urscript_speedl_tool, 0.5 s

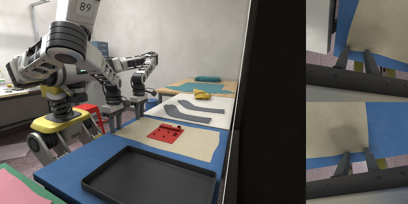R -170 306 673, 0 100 0, -44 0 -90, 35. L -75 306 842, 1 100 0, -44 0 -90, 35. Base. Camera 319, 0 26 97, 100 0 0

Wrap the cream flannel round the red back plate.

speedl(in_tool([0.002, -0.024, 0.002, 0.00, -0.01, 0.01]), a=5) # right
rq_move(230) # right
speedl(in_tool([-0.001, 0.024, 0.000, 0.00, -0.01, 0.00]), a=5) # left
rq_move(223) # left
set_base([0.000, 0.000, 0.000])
